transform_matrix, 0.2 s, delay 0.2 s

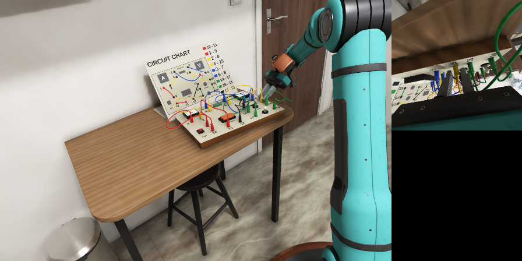R 747 -53 817, -22 75 -63, -96 -27 0, 20. Base. Camera -186 347 1298, 85 -7 -52, -17 -97 -15
matrix: 0.171 -0.962 -0.215 0.747 -0.608 -0.275 0.745 -0.053 -0.775 0.003 -0.631 0.817; gripper: 0.020
base: 0.000 0.000 0.000

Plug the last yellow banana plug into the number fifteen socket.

matrix: 0.165 -0.964 -0.209 0.761 -0.616 -0.266 0.742 -0.097 -0.771 0.006 -0.637 0.884
